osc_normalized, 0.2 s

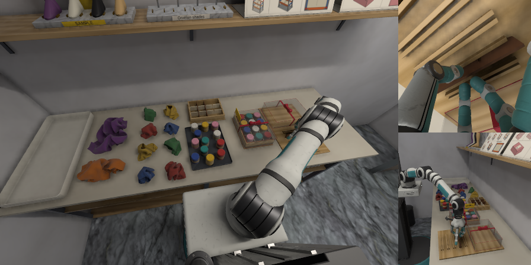R 483 -593 61, 0 -5 -100, 100 2 0, 16, tips 0 -16 146, 113 -36 129, 10 13 147, -9 13 147, -113 -37 129. Base. Camera 14 172 854, 58 -9 -81, -16 -99 0

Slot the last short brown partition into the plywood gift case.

[-0.003, 0.000, -0.072, 0.002, -0.010, -0.014, 0.91, 0.000, 0.023, 0.000, 0.000, 0.000, 0.000, -0.012, -0.019, 0.000, 0.006, -0.019, 0.000, 0.000, 0.000, 0.000, 0.000, 0.000, 0.000]
